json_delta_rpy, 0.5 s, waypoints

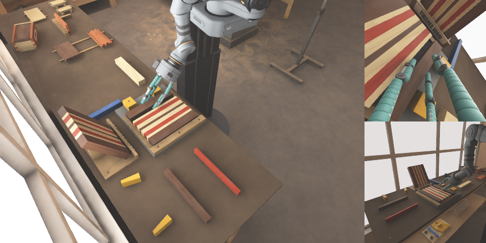R 184 -458 57, 12 -72 -68, 11 -68 73, 54. Base. Camera 916 -710 863, -54 32 -78, 51 86 0

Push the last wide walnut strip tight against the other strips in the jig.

{"arm": {"position": {"x": -28.8, "y": -7.5, "z": 24.9}, "rotation": {"roll": 0.4, "pitch": -0.2, "yaw": 5.1}}, "base": {"forward": -0.1, "left": 0.1, "turn_left": 0.0}}
